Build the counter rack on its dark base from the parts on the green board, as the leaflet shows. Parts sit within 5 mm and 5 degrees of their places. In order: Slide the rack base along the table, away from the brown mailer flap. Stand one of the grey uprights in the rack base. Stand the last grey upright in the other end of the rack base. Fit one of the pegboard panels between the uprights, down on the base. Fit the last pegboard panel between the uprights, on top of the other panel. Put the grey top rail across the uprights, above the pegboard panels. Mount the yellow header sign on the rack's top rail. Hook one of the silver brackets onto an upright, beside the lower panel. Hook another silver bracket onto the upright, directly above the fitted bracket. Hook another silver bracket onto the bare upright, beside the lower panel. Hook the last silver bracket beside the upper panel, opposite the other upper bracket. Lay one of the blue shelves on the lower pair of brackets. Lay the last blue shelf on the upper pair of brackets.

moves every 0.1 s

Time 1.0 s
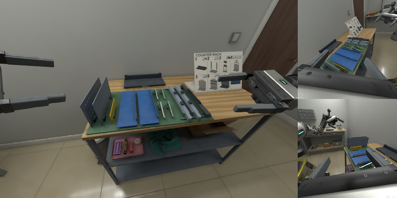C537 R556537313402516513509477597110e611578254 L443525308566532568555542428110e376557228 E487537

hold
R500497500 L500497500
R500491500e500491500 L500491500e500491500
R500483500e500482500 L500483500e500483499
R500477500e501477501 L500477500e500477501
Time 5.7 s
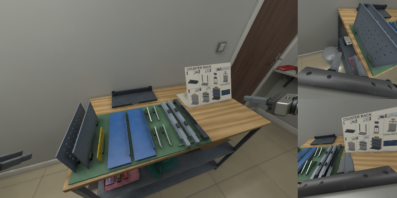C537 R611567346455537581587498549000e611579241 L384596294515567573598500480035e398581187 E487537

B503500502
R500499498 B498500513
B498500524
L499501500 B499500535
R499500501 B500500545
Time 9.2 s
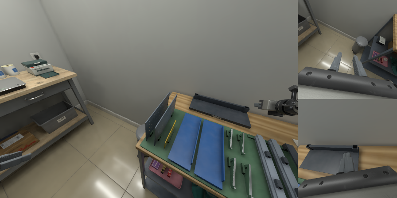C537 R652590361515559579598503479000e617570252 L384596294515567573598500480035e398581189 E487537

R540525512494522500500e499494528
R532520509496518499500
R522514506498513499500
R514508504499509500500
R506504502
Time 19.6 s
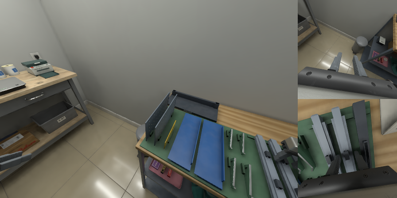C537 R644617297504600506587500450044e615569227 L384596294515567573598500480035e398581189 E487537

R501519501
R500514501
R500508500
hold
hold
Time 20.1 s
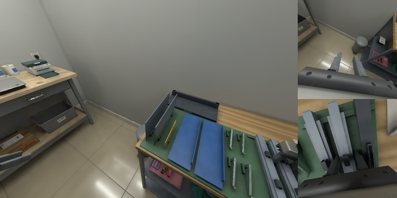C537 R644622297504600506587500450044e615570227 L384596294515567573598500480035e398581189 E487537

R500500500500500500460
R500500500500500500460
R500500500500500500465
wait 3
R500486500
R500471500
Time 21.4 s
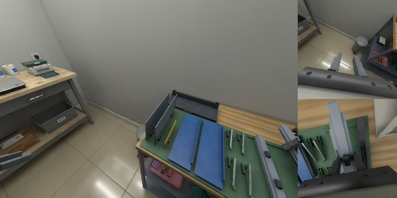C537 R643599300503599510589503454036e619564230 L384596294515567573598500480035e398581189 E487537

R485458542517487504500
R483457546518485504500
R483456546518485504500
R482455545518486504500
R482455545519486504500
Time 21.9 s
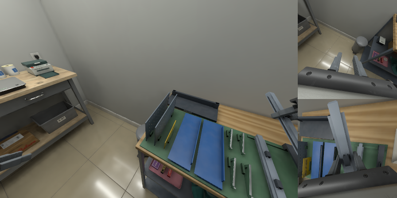C537 R633573326487589543596521484036e622561243 L384596294515567573598500480035e398581189 E487537

R482455545519486503500
R483455545519486503500
R484455546521487503500
R484455547523489503500
R485456548525492502500
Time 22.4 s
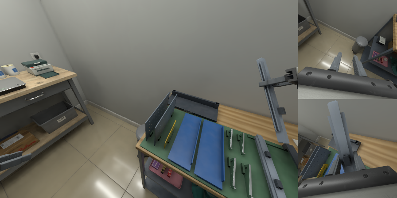C537 R623549351468566568595526519036e624552256 L384596294515567573598500480035e398581189 E487537

R487456549527494501500
R489458549528496501500
R490459548529498502500
R493463545529500502500
R495467541528503501500
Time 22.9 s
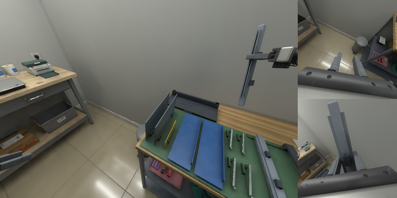C537 R617528375461527588592515536036e624544264 L384596294515567573598500480035e398581189 E487537

R501474535524507500500
R506482528520511500500e499490508
R508490521516513500500
R509496517512514501500
R507498513509513501500
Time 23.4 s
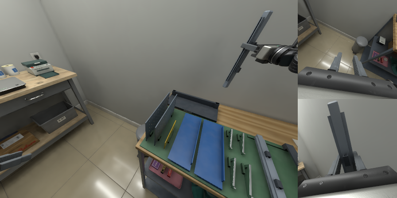C537 R620517392480488597598503520036e623541269 L384596294515567573598500480035e398581189 E487537

R505499508507511500500
R504501505505510500500
R504502505504510501500
R503503504503510500500
R502505502502510500500
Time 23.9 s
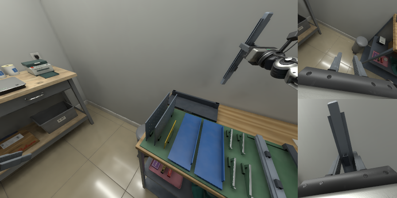C537 R622518395500479598600502500036e623541270 L384596294515567573598500480035e398581189 E487537

R502507500501512501500
R502510499500514501500
R500518496497518501500
R497527492493523501500
R496532489491524501500
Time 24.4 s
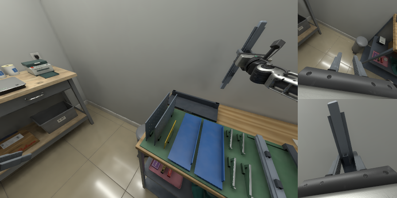C537 R622527394531483594595503469036e622539272 L384596294515567573598500480035e398581189 E487537

R496534489491522502500
R499536494493516502500
R501537500497508501500
R503531503
R502522503500501500500
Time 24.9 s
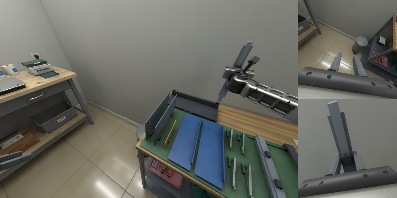C537 R622546391553493585585500447036e618549277 L384596294515567573598500480035e398581189 E487537

R501511501
R500504500
hold
hold
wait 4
R500498500
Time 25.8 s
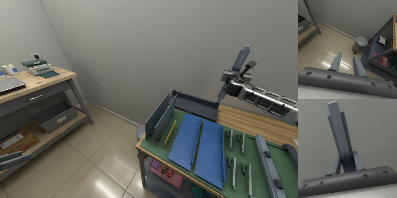C537 R622549392553493585585500447036e618550277 L384596294515567573598500480035e398581189 E487537

hold
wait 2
R500500499
R500502500
R500504500501499499500
R500505500
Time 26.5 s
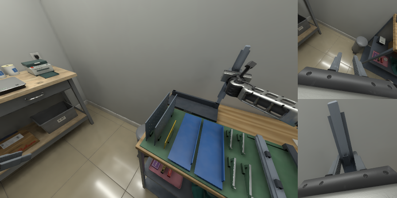C537 R622549392553493585585500447036e618550277 L384596294515567573598500480035e398581189 E487537

R500505500
R500505500
R500505500
R500505499
R500505499
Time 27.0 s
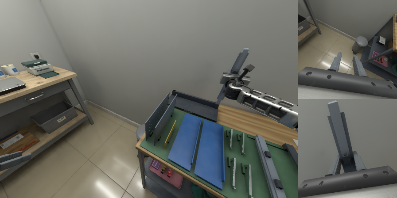C537 R622552392552492585585500448036e617551277 L384596294515567573598500480035e398581189 E487537

R500505500
R500505500
R500505500
R500504500
R499504500
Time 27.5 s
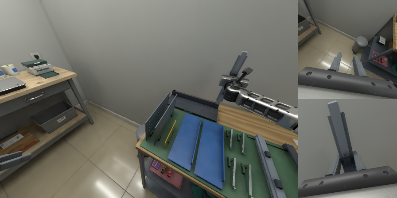C537 R622556392552492585585500448036e617553277 L384596294515567573598500480035e398581189 E487537

R499505500
R500505500
R500505500
R500505499
R500505499
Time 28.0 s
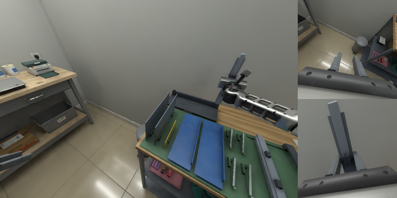C537 R622559392552492585585500448036e616554277 L384596294515567573598500480035e398581189 E487537

R500504500
R500504500
R500504500
R500503500
hold
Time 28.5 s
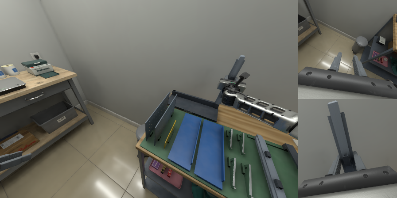C537 R622561392552492585585500448036e616555277 L384596294515567573598500480035e398581189 E487537

hold
R500502500500500500526
hold
R500501500
hold
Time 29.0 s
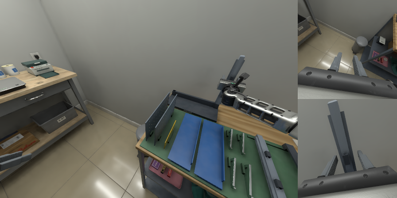C537 R622562392552492585585500448062e616555277 L384596294515567573598500480035e398581189 E487537

hold
hold
R498499497
R491498487
R485497476
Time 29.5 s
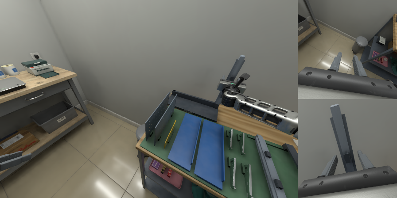C537 R621561389552492585585500448062e617554276 L384596294515567573598500480035e398581189 E487537

R481496468
R483497464499500501500
R493499465499498502500
R505500465499495503500
R515501462499493505500e507428481
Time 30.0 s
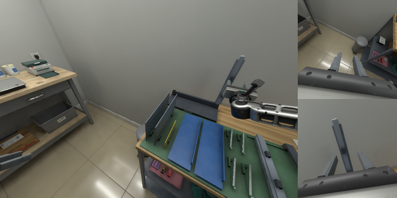C537 R616560371549494587587501451062e624535267 L384596294515567573598500480035e398581189 E487537

R521503458498492506500e499426479
R525505453496492508500
R525509449492491509500
R522514447487492509500
R519520445482492509500
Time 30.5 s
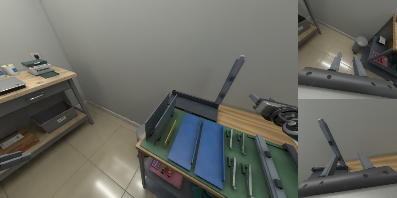C537 R628565342532515593594510466062e619498254 L384595294515567573598500480035e398581189 E487537

R515526447478493510500
R511532449475494510500
R508537454473495509500
R506538460472496509500
R503536468472499509500e494492503
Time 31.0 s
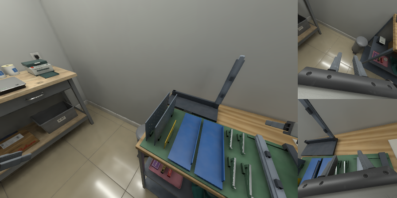C537 R633584317517562577595511470062e611485246 L384595294515567573598500480035e398581189 E487537

R501533474473501508500
R499531480473504508500
R499529484473506507500
R499528485473506507500
R497526486473506508500
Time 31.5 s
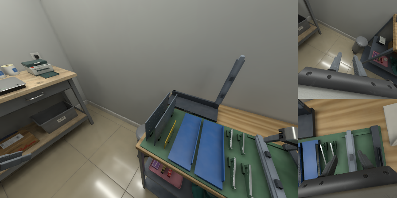C537 R633599308512591540591507459062e614488249 L384596294515567573598500480035e398581189 E487537

R497523487476506508500
R497519488480505506500
R498514491485503504500
R499508494490502503500
R499504497495501501500
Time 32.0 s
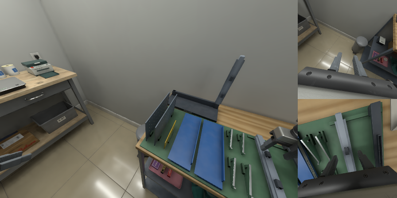C537 R632608303503600507587500450062e618496255 L384596294515567573598500480035e398581189 E487537

hold
R500500499500500500500
hold
hold
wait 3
R500501501
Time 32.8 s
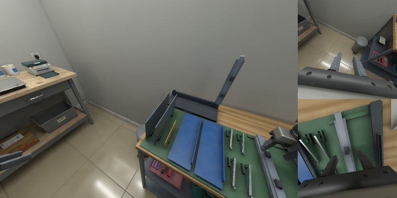C537 R632608302504600506587500450062e618497255 L384596294515567573598500480035e398581189 E487537

hold
hold
hold
R500511501
R501522503
R501527503
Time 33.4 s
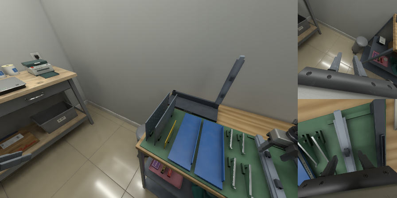C537 R632613303504600506587500450062e620500257 L384596294515567573598500480035e398581189 E487537

R500525502
R500520501
R501514501
R501507500
hold
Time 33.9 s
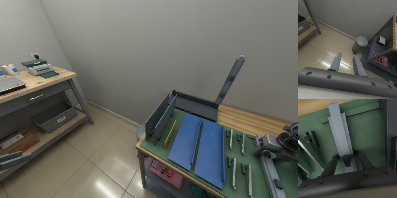C537 R632622304503600506587500450062e622507261 L384596294515567573598500480035e398581189 E487537

hold
R500500500
R500500500500500500460
R500500500500500500460
R500500500500500500460
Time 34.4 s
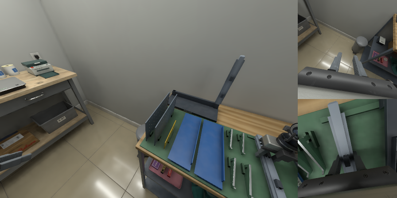C537 R632622304504600506587500450036e622507261 L384596294515567573598500480035e398581189 E487537

R500500500500500500490
R500500500500500500490
R500500500500500500490
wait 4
R500487500
R500472500
R499456501e491472481
R498446502502500500500e489469474
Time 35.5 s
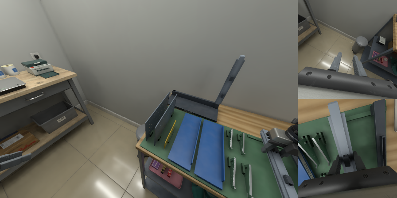C537 R632611304504600506587500450036e619500257 L384596294515567573598500480035e398581189 E487537

R496448508511501502500
R494455515521501503500
R492460519526501503500
R491461521528501503500
R491461522529501503500
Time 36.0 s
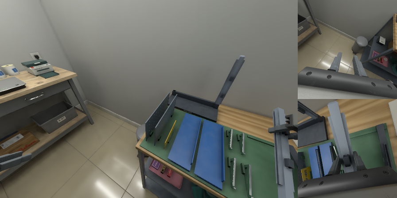C537 R628587312500590543585522453036e615491234 L384596294515567573598500480035e398581189 E487537

R492460522529502503500
R492459522528503503500
R492459523528503503500
R492459525528504503500
R493458526528506504500
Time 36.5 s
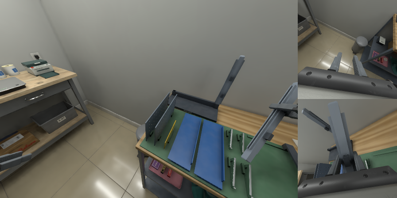C537 R624562326501550587580551470036e615503214 L384596294515567573598500480035e398581189 E487537

R493458527528508504500
R493458528528509503500
R494458530527510503500
R496459529526510504500
R497465525522510504500
